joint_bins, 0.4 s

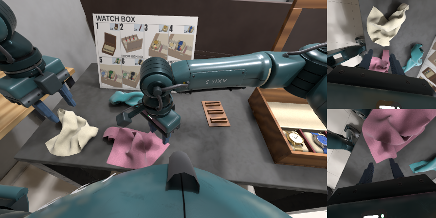R joints 90 8 -92 109 -91 89 -38, 325 42 62, 1 -1 -100, 66 75 0, 45. L joints 96 77 -77 132 -76 103 133, 316 294 158, 0 0 -100, 97 -24 0, 47. Torso joints 256. Base. Head 6 49. Camera 107 8 431, 66 7 -75, 10 -100 0

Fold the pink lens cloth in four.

121 124 120 124 119 122 120 104 125 131 127 131 126 126 160 102 128 128 128 128 128 128
